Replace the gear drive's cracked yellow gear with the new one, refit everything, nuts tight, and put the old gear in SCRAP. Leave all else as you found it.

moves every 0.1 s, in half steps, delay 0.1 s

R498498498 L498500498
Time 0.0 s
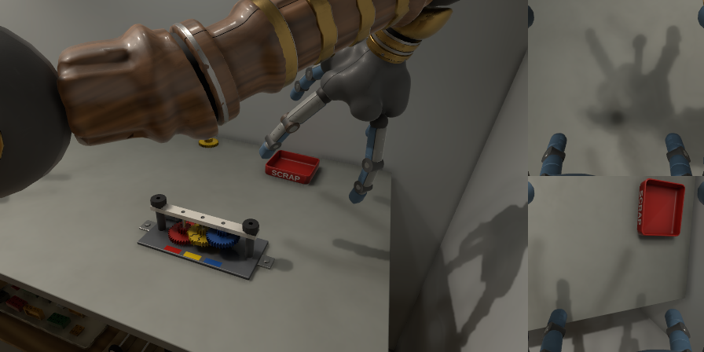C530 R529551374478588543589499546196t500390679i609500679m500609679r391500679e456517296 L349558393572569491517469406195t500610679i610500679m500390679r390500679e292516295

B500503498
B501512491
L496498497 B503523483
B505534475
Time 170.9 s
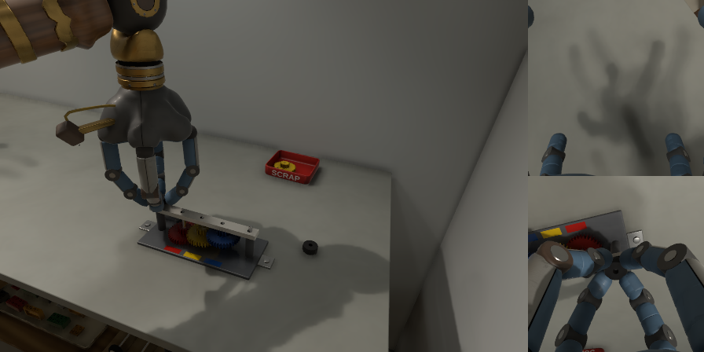C530 R461573359500600500497500600019t500481678i519501678m500519678r480500679e384517290 L326559411563569463479469407195t500610679i610500679m500390679r390500679e235516344

R498498498500594500500
R498498498500594500500
R500498498500592500500
R500498498500592500500
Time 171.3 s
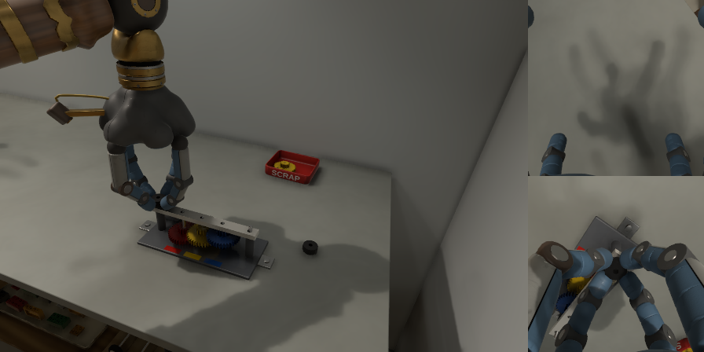C530 R460573359500600500556500583019t500481678i518500678m500519678r480500679e383517291 L326559412563569463479469407195t500610679i610500679m500390679r390500679e235516344

R498498498500592500500
R498498498502594500500
R498498498502594500500
R498498498500592500500i473498483r529501482
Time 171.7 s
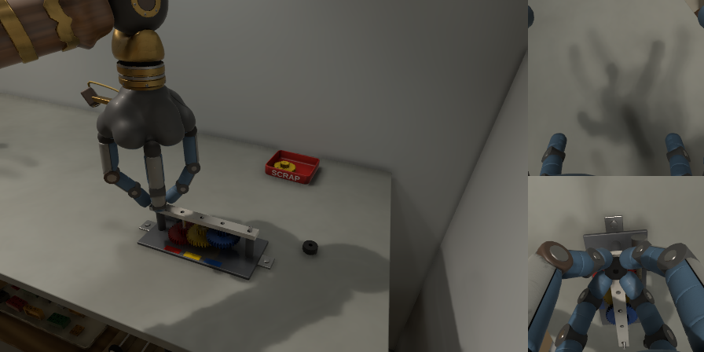C530 R461573359500600500597500526019t500481678i519500678m500519678r480500679e382517291 L326559412563569463479469407195t500610679i610500679m500390679r390500679e235516344

R498498498500592500500
R498498498500592500500
R499498496500592500500
R498498498500594500500
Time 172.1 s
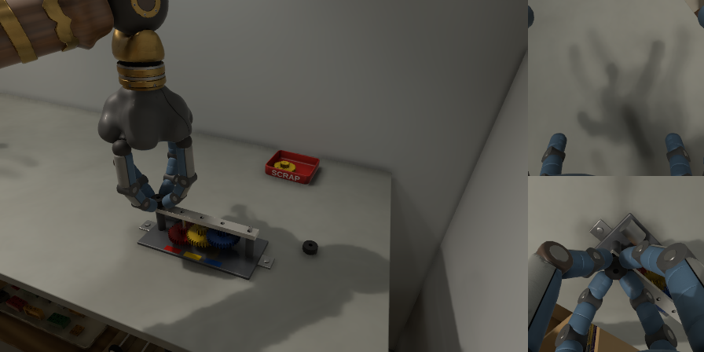C530 R461573359500600500590500456019t500481678i519500678m500519678r480500679e382517292 L326559412563569463479469407195t500610679i610500679m500390679r390500679e235516344

R498498498500594500500
R498498498500592500500
R498498498500592500500
R498498498500592500500
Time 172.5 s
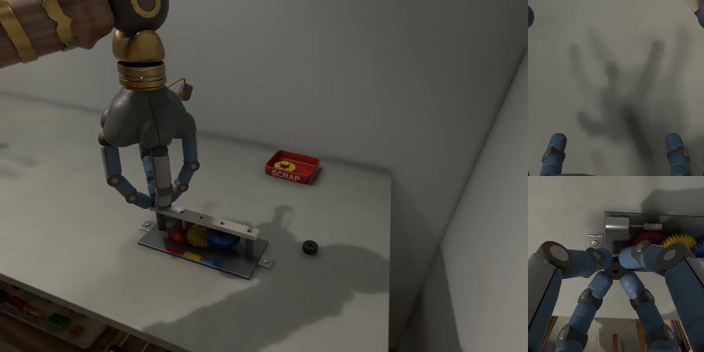C530 R461573359500600500539500408019t500481678i519499678m500519678r481500679e382517292 L326559411563569463479469407195t500610679i610500679m500390679r390500679e235516344

R498498498500594500500t500514492i480500488m500481489r521500488
R498498498500594500500t500504498i494500497m500494497r506500497e505500497
R496498497500590500500t500499500i501500500m500501500r499500500
R498498498500560500500t500499500i501500500m500501500r499500500
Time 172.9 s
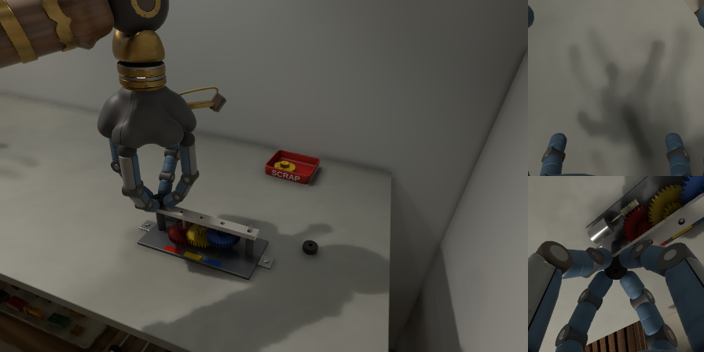C530 R461573359500600500469500405020t500481679i519500679m501520678r480500679e382517292 L326559411563569463479469407195t500610679i610500679m500390679r390500679e235516344

R498500498500522500500t500499500i501500500m500502500r499500500
R498500498500504500500t500498499i502501499m499502499r498500499
Rt500494499i507501499m499506499r494500499
R498498500t500493499m499506500r493500499
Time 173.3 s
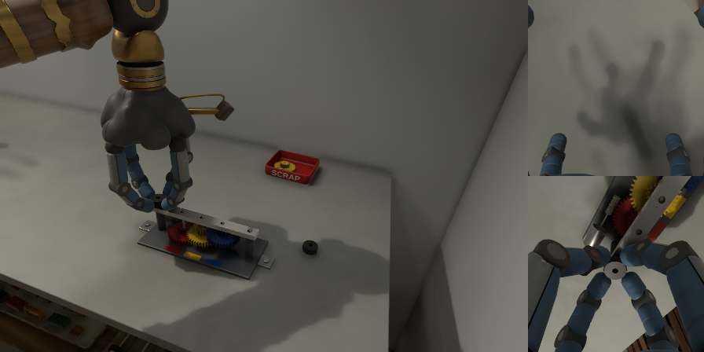C530 R461573359500600500444500417025t500478679i521499679m501522678r477501679e381517292 L326559411563569463479469407195t500610679i610500679m500390679r390500679e235516344

R498498500500488500500t500495500r495499500
R498498500500452500500t500499501i502500501m500502501r498499501
R498498498500420500500
R498498498500408498500r501500500
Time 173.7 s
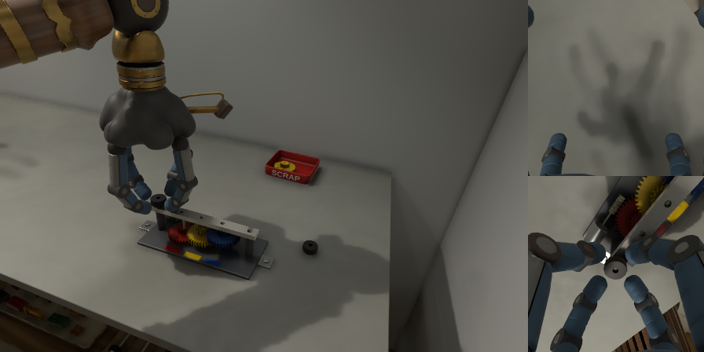C530 R461573359500600500458500409036t500471678i528500678m500527678r472500679e382517292 L326559411563569463479469407195t500610679i610500679m500390679r390500679e235516344

R498498500500406498500
R498498500500406500500
R500498498500408500500
R500498498500408500500
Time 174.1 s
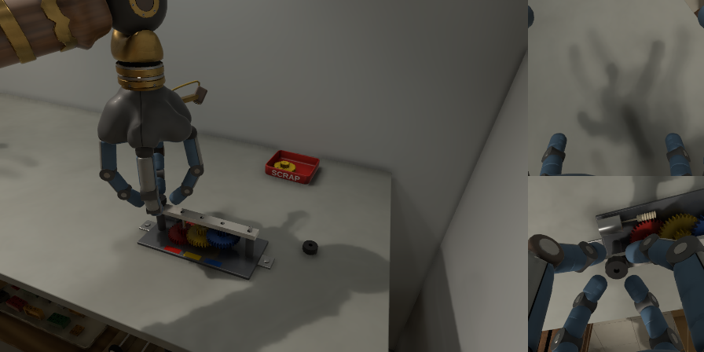C530 R460573359500600500528500404036t500472679i528500679m500528679r472500679e382517292 L326558411563569463479469407195t500610679i610500679m500390679r390500679e235516344

R498498498500408500500
R498498498500408500500
R498498500500406500500
R498498500500406500500
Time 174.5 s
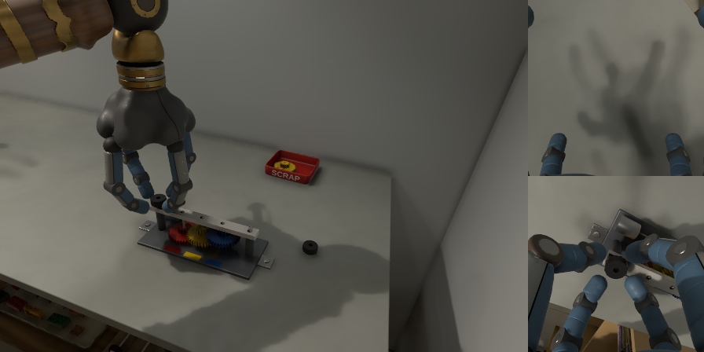C530 R461573359500600500584500446036t500472679i528500679m500528679r472500679e382517292 L326559411563569463479469407195t500610679i610500679m500390679r390500679e235516344

R498498498500408500500e509498493
R498498498502408500500
R500498498502408500500
R498498500500406500500
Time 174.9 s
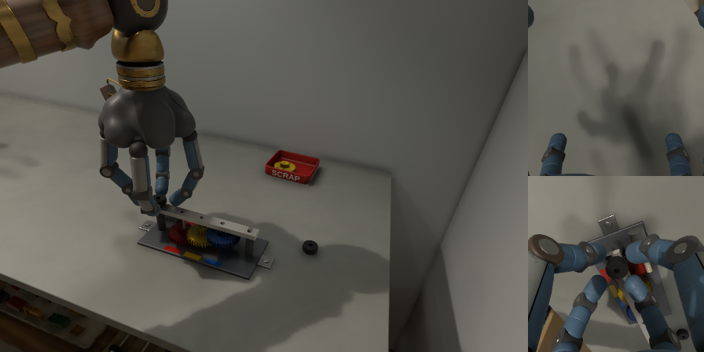C530 R461573359500600500597500523036t500472679i528500679m500528679r472500679e383517291 L326559411563569463479469407195t500610679i610500679m500390679r390500679e235516344

R498498500500406498500
R498498500500408500500
R498498498500408500500
R500498498500408500500
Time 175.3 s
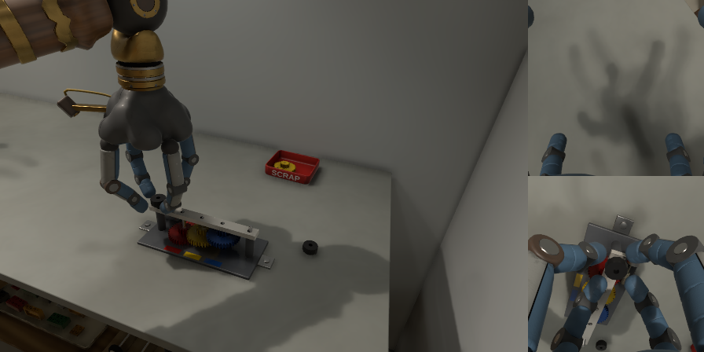C530 R460573359500600500565500576036t500472679i528500679m500528679r472500679e383517291 L326559411563569463479469407195t500610679i610500679m500390679r390500679e235516344

R498498500500408498500
R498498500500406498500
R498498498500406500500
R498498498500408500500
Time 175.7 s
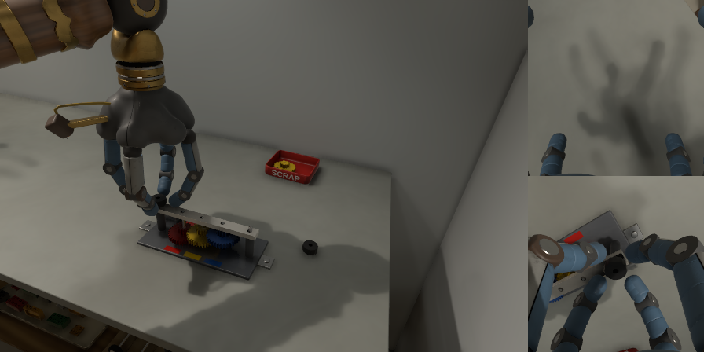C530 R461573359500600500498500600036t500472679i528500679m500528679r472500679e383517290 L326559411563569463479469407195t500610679i610500679m500390679r390500679e235516344

R498498500500408500500
R498498500500408500500e509500493
R500498498500408498500
R501498496500408498500
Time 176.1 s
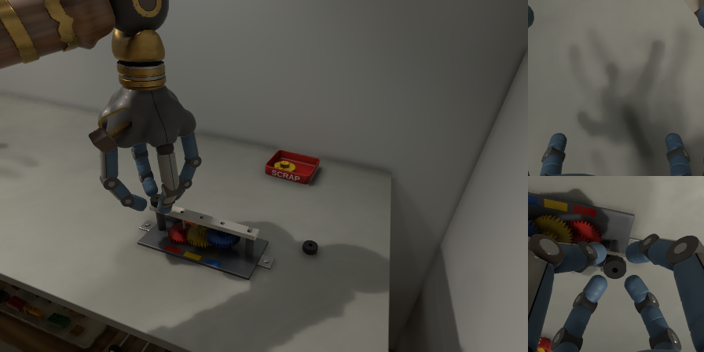C530 R460573359500600500433500574036t500472679i528500679m500528679r472500679e384517290 L326559411563569463479469407195t500610679i610500679m500390679r390500679e235516344

R498498500500406500500
R498498500500406500500
R498498498500408500500t500505500i496500500m500496500r504500500
R498498498502408500500t500506500i495500500r505500500
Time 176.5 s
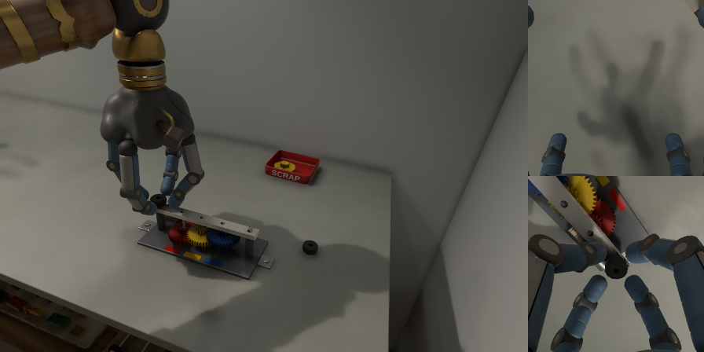C530 R461573359500600500401500512036t500472679i528500679m500528679r472500679e385517289 L326558411563569463479469407195t500610679i610500679m500390679r390500679e235516344

R498498498502414500500t500506500i495500500m500495500r505500500
R498498500500446498500t500506500i495500500m500495500r505500500
Rt500506500i495500500m500495500r505500500
R496500497t500501499i495500500m500495500r505500500
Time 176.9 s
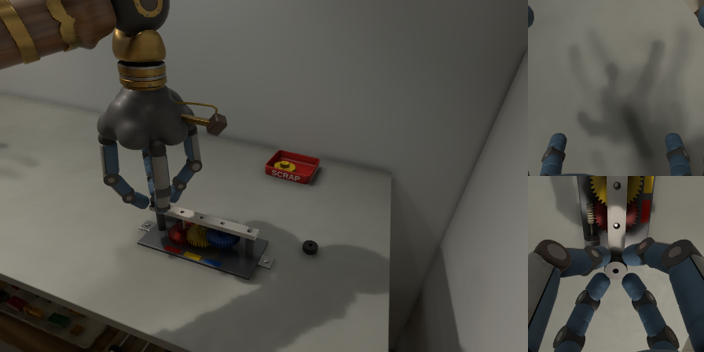C530 R461573359500600500411500455025t500479679i523500679m500523679r477500679e385517289 L326558411563569463479469407195t500610679i610500679m500390679r390500679e235516344

R496500497t500503498i499500499m500499499r502500499
R496500497500508500500t500510495i489500494m500489494r512500494
R498500498500540500500t500518491i479501487m500479488r522501487e509498497
R498500498500576502500t500523486i471501481m500472482r529501481
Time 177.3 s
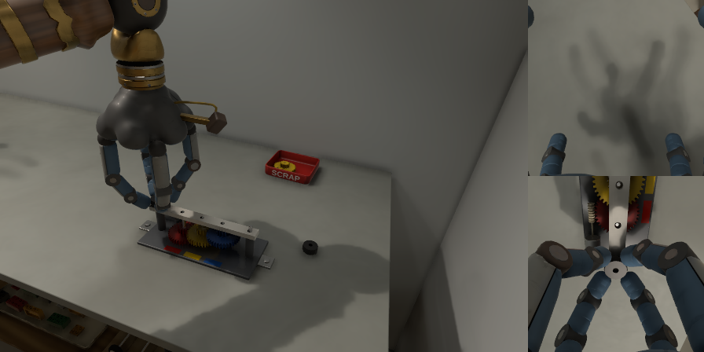C530 R461573359500600500410500456022t500480680i520499679m500521679r479499679e384517289 L326559411563569463479469407195t500610679i610500679m500390679r390500679e235516344

R498498498500594502500t500522487i472502482r528499482
R496498497500596500500m498472483
R496498497500596500500r527497483
R496498499500596500500t500520488
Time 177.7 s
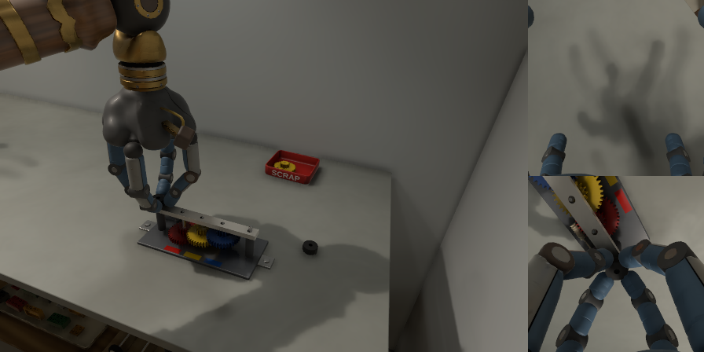C530 R461573359500600500402500519019t500482679i519499678m502520678r481502678e384517289 L326559412563569463479469407195t500610679i610500679m500390679r390500679e235516344

R496498499500596500500
R496498499500596500500
R498498500500596500500
R498498500500594502500i473504483m497472483r527496483
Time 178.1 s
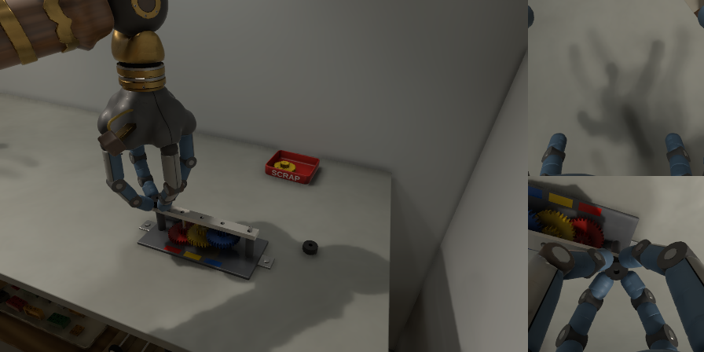C530 R461573359500600500440500580019t500482679i519499678m501520678r481501678e383517290 L326558411563569463479469407195t500610679i610500679m500390679r390500679e235516344

R498498500500594502500
R498498500500594500500
R498498500500594500500
R498498500500596500500
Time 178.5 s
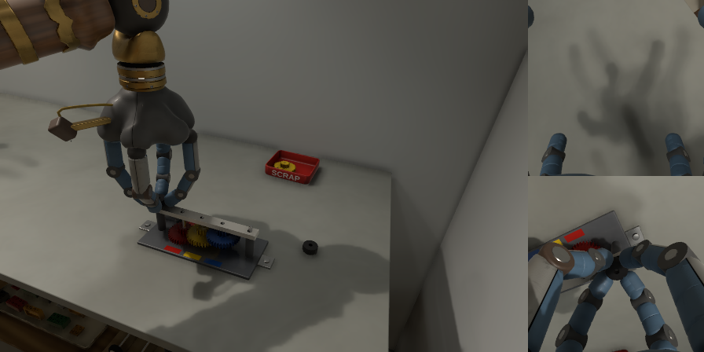C530 R461573359500600500517500598019t500482679i519500678m501520678r481501678e383517291 L326558411563569463479469407195t500610679i610500679m500390679r390500679e235516344

R498498500500596500500
R500498500500594500500
R500498498500594500500e507498497
R500498498500594500500
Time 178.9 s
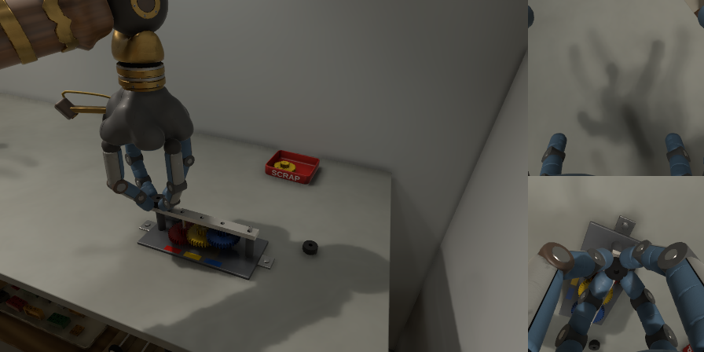C530 R460573359500600500573500568019t500482679i519500678m500520678r481500678e382517291 L326558411563569463479469407195t500610679i610500679m500390679r390500679e235516344

R500498498500594500500
R500498498500596500500
R500498498500596500500
R500498498500594500500
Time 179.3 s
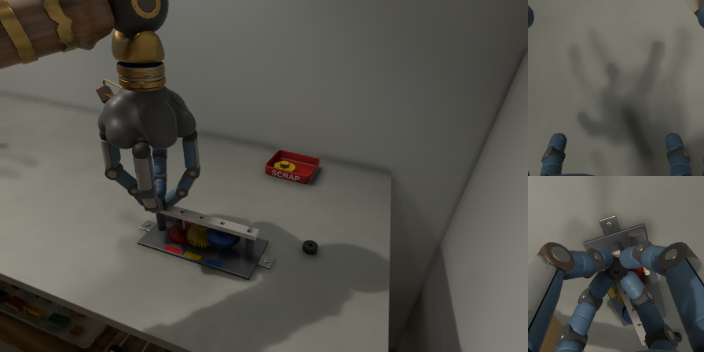C530 R460573359500600500600500502019t500482679i519500678m501520678r481500678e383517291 L326559412563569463479469407195t500610679i610500679m500390679r390500679e235516344

R498498498500594500500
R498498498500596500500
R498498498500596500500
R499498496500594500500
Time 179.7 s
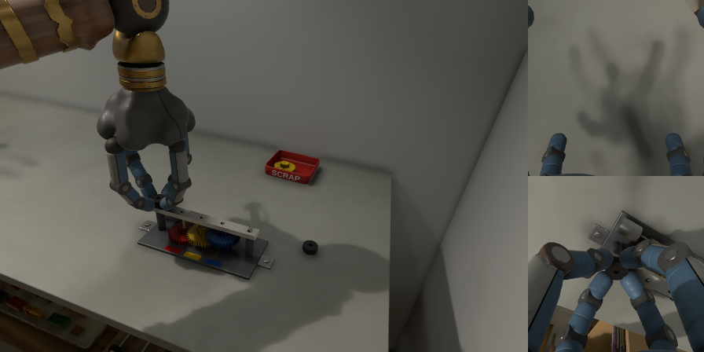C530 R461573359500600500576500435019t500482679i519500678m501520678r481500678e382517292 L326559412563569463479469407195t500610679i610500679m500390679r390500679e235516344

R499498496500594500500m496472482r527495483
R498498498500596500500
R498498498500578500500
R499498496500538500500
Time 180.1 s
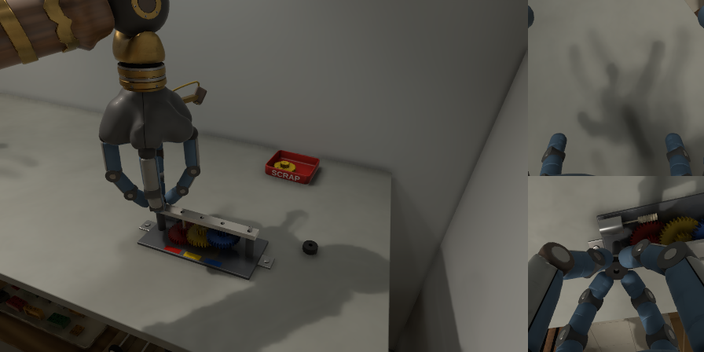C530 R461573359500600500514500401018t500482679i519498678m502520678r481501678e382517292 L326559412563569463479469407195t500610679i610500679m500390679r390500679e235516344

Ri473507483m493473483r526493483
hold
Rt501520488i473508483m491473483r526492483
Rt500512494i484504492m496484492r515496492
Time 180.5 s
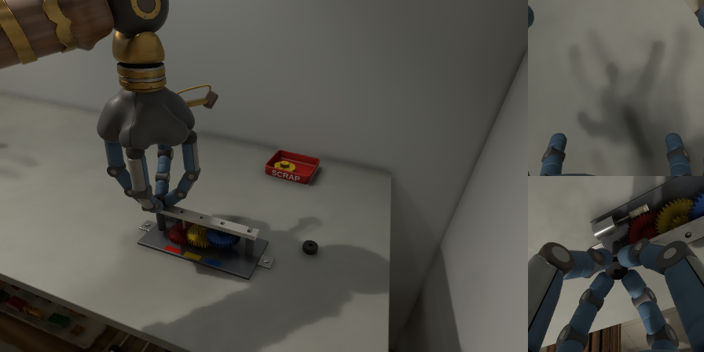C530 R461573359500600501497501400018t500482679i519497678m503519678r482502678e381517292 L326559412563569463479469407195t500610679i610500679m500390679r390500679e235516344

Rt500501499i498500499m500498499r502500499
Rt500499500i501500500m500501500r499500500
Rt500499500i501500500m500502500r499500500
Rt500499499i502501499r498500499
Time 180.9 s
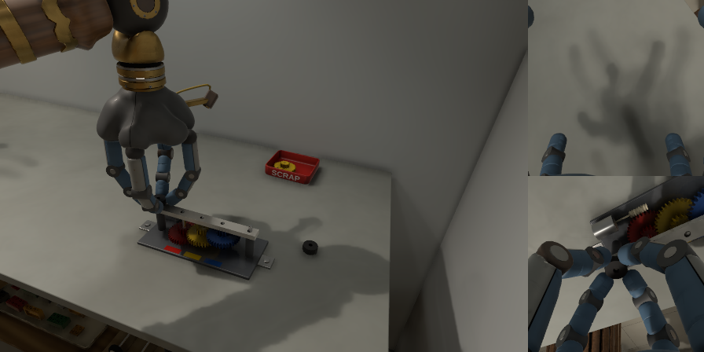C530 R461573359500600501497501400022t500479680i521496679m504521678r480502679e381517292 L326558411563569463479469407195t500610679i610500679m500390679r390500679e235516344

Rt500499499i502501499m499503500r498500499
Rt500493499i507502500m498506500r493499500
Rt500493499i506503500m498505500
Ri504503501m498504501r495498501
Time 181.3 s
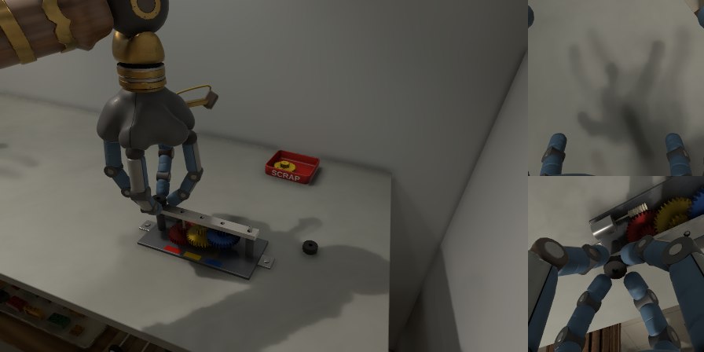C530 R461573359500600500497500400030t500475679i525497678m503524678r476502678e381517292 L326559411563569463479469407195t500610679i610500679m500390679r390500679e235516344

R498498500t500499500m498502501
hold
Rm499501500
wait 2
R498478500500472498500
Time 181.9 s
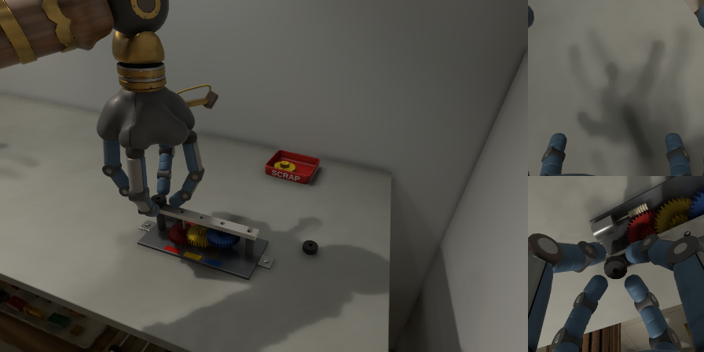C530 R461573359500600500497500400036t500472679i528500679m500528679r473500679e381517292 L326559411563569463479469407195t500610679i610500679m500390679r390500679e235516344

R504460499500440498500
R534462494500424498500e536494500
R565476489500418498500
R584488486500416498500
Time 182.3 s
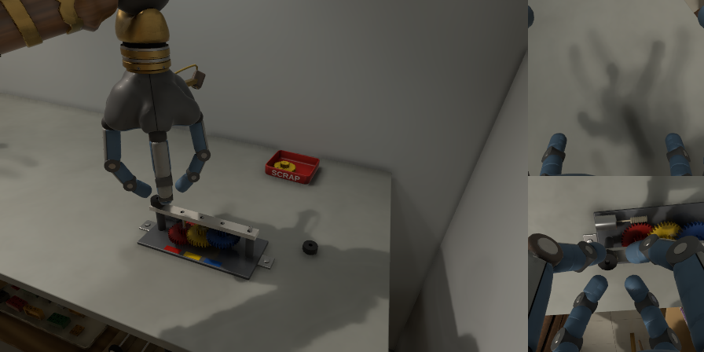C530 R466567358501600501541500409036t500472679i528500679m500528679r473500679e384516292 L325559412563569463479469407195t500610679i610500679m500390679r390500679e235516344

R587496489500416498500
R587498489501416496500
R588496487501414496500
R588496487499410496500e580470496
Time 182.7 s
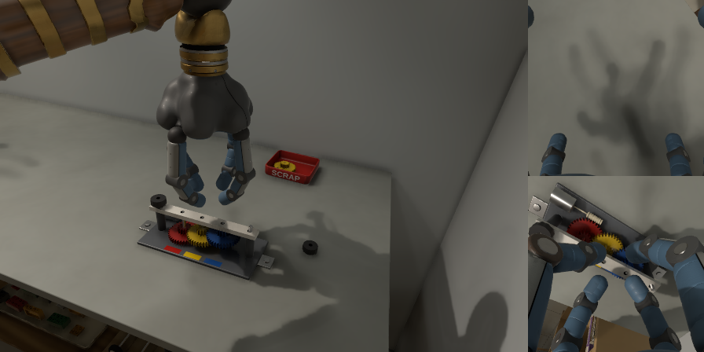C530 R485567356502600501588499453036t500472679i528500679m500528679r473500679e399513293 L326559412563569463479469407195t500610679i610500679m500390679r390500679e235516344

R591496487498408498500e587464493
R594496486498408498500e586458495
R594496486500408498500e586452495
R590502487500408498500e586446497
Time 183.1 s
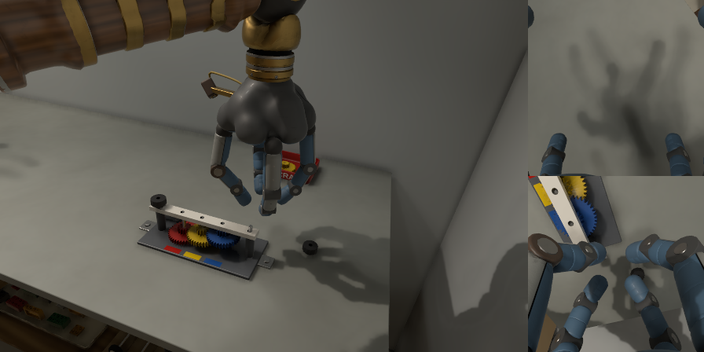C530 R506566353502600501598498522036t500472679i528500679m500528679r473500679e417505292 L326558411563569463479469407195t500610679i610500679m500390679r390500679e235516344

R579520489498410500500
R566540491498410500500
R542552493500410500500
R517554497500410500500
